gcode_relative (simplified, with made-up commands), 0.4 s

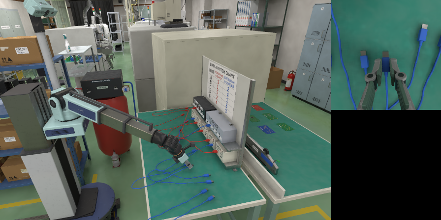R 772 -397 44, 49 11 -87, 23 -97 0, 14. Base. Camera 505 -1264 861, 14 89 -44, 98 -18 -4

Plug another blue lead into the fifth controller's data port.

G91 G1 X88.4 Y7.9 Z8.2 A0.4 B-0.1 C-7.5 S0.0
